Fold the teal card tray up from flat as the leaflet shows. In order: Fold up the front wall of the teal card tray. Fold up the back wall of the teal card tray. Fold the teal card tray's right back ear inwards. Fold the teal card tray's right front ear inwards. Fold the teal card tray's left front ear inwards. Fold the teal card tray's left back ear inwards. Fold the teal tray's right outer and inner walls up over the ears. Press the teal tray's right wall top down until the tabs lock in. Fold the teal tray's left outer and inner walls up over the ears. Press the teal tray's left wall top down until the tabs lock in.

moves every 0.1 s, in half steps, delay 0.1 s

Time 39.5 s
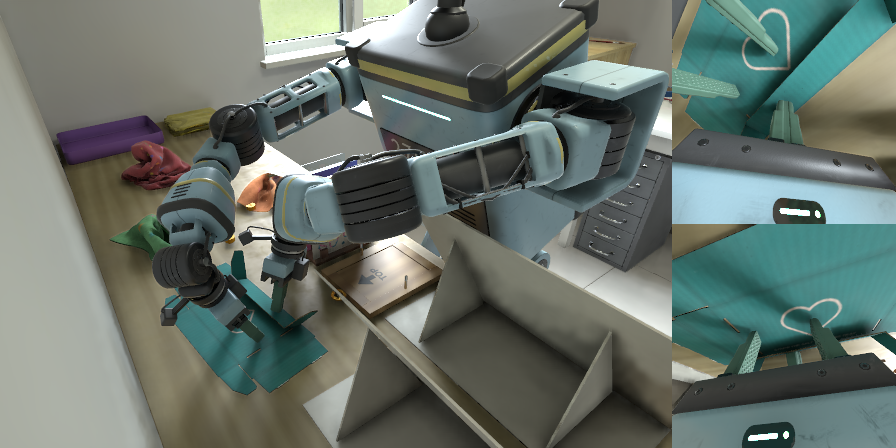C532 R450656404532592524438501578070e446579461 L462655416475595479530528591000e508566368

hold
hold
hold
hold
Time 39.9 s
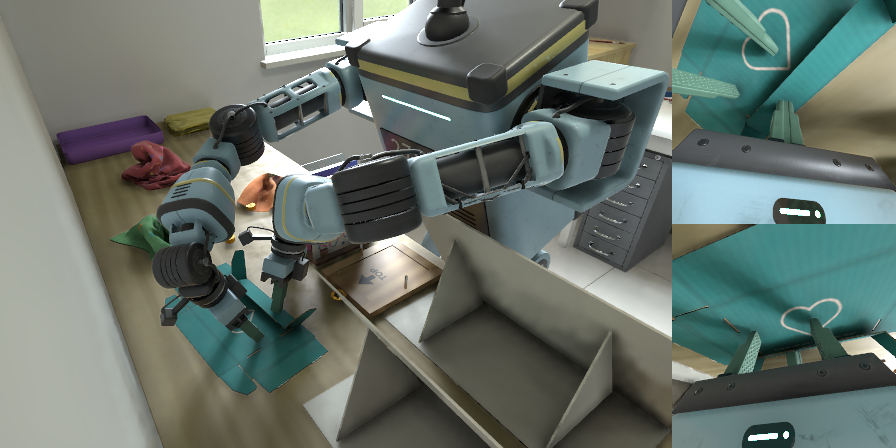C532 R450656404532592524438501578070e446579461 L462655416475595479530528591000e508566368

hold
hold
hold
L493506496
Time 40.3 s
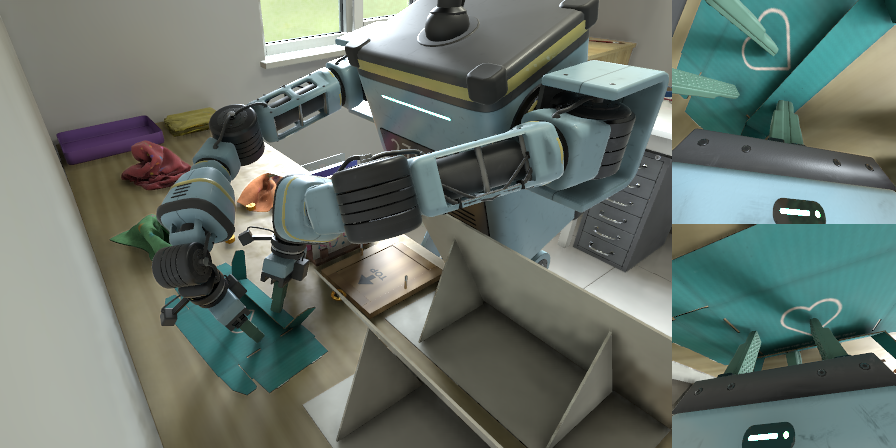C532 R450656404532592524438501578070e446579461 L462655416475595479530528591000e508566368

hold
hold
hold
hold
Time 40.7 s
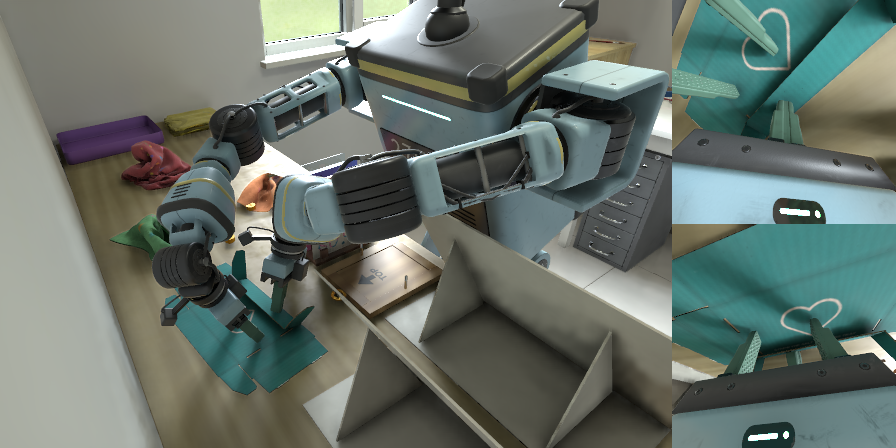C532 R450656404532592525438501578070e446579461 L462655416476595479530528591000e508566368

hold
hold
hold
hold
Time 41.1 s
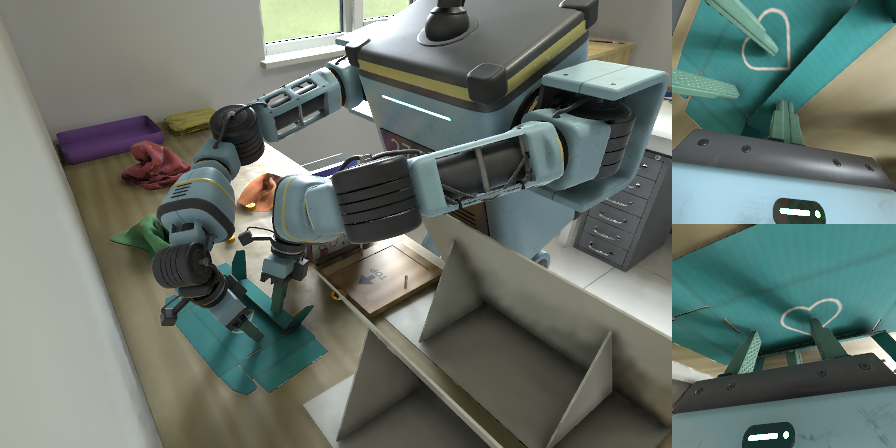C532 R450656404532592525438501578070e446579461 L462655416476595479530528591000e508566368

hold
L498496499501496503500
L501488503504492505500
L504476508506488506500
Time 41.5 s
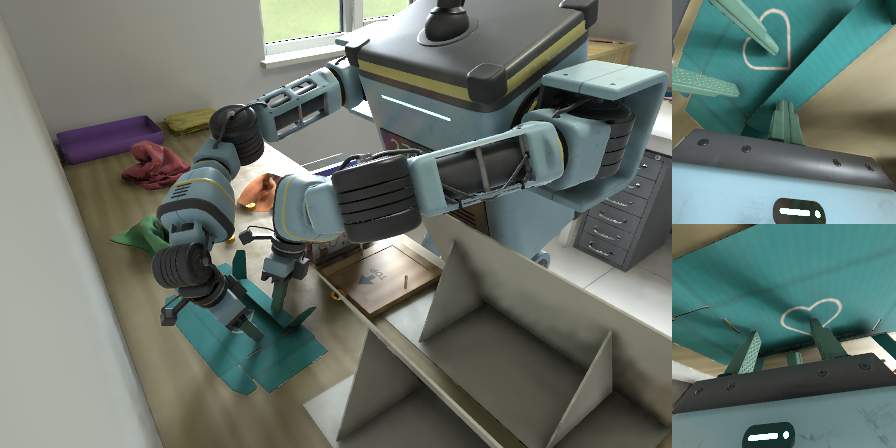C532 R450656404532592525438501578070e446579461 L462654417475595480527527592000e508565367

R502518504502500501500 L509468508507486507500
R500506500503506502500 L509460508511484509500
R495492497505512503494 L508458506512482511500
R487484491506518509500 L506466502512478511500
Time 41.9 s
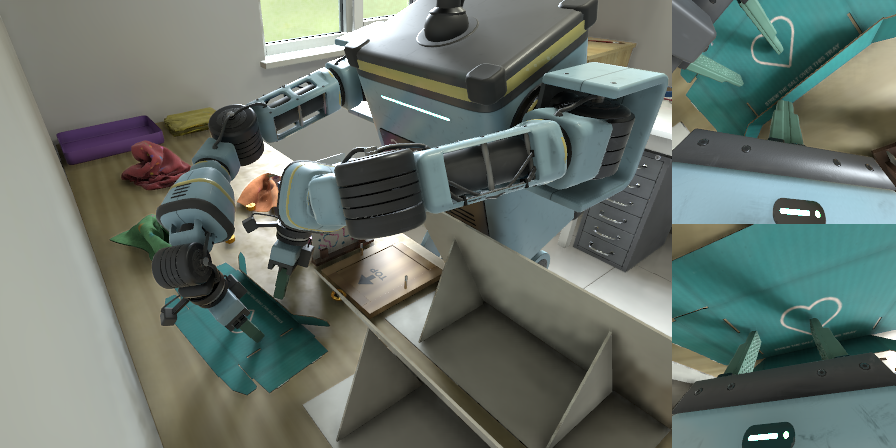C532 R449655404532591525442498582064e446579461 L465645418470594484512520597000e510561364

R481480485504524512481 L503480499509476508510
R478484483503528514500 L499492497506478506507
R473488479502530518485 L495500497504480505510
R471492478501532520500 L491504492504482505500
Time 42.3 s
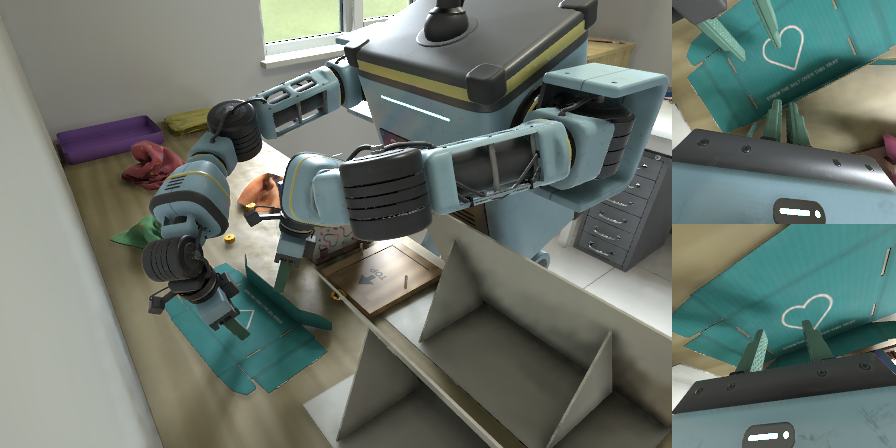C532 R445651400527594521459491591036e446575460 L464643418468593483496517599008e511561362

R474494478499532519487e501482496 L491504489504482505509
R473496479498532518500e501482496 L491504489505482503500
R473496479496532517492 L489504491505484503507
R473498482496532517500 L489504491502482504500
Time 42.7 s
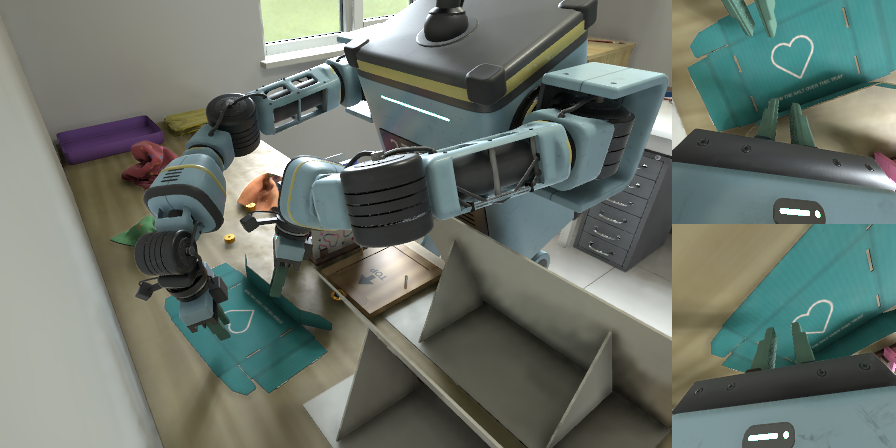C532 R438650395517598513487489599015e446572459 L462643415467593482481512597024e511562361

R475500483497534515495 L491504492502480504510
R476502482497534515500 L492504494504480505500
R476504482498534513500 L493506493504480505511
R478506483497534512500 L493506493504478505500
